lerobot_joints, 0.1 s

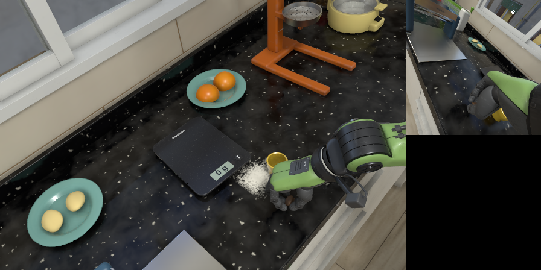R joints -9 14 109 -65 23, 438 -251 41, 0 0 -100, 96 -28 0, 5, tips 16 38 123, 21 56 124, 4 60 125, -12 55 122. Torso joints 926. Camera 521 116 675, 12 -67 -73, -99 -1 -14
{"j1.pos": -8.8, "j2.pos": 13.8, "j3.pos": 108.6, "j4.pos": -64.5, "j5.pos": 22.9, "grip.pos": 6, "thumb_x.pos": 16.1, "thumb_y.pos": 37.8, "thumb_z.pos": 123.3, "index_x.pos": 21.1, "index_y.pos": 55.8, "index_z.pos": 123.9, "middle_x.pos": 4.5, "middle_y.pos": 60.4, "middle_z.pos": 125.1, "ring_x.pos": -12.4, "ring_y.pos": 55.4, "ring_z.pos": 122.0, "t1.pos": 926.2}

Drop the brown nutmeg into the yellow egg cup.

{"j1.pos": -7.4, "j2.pos": 17.4, "j3.pos": 114.5, "j4.pos": -73.2, "j5.pos": 29.4, "grip.pos": 0, "thumb_x.pos": 15.1, "thumb_y.pos": 43.8, "thumb_z.pos": 121.3, "index_x.pos": 21.1, "index_y.pos": 53.8, "index_z.pos": 122.9, "middle_x.pos": 4.5, "middle_y.pos": 54.4, "middle_z.pos": 123.1, "ring_x.pos": -12.5, "ring_y.pos": 54.6, "ring_z.pos": 122.0, "t1.pos": 926.2}
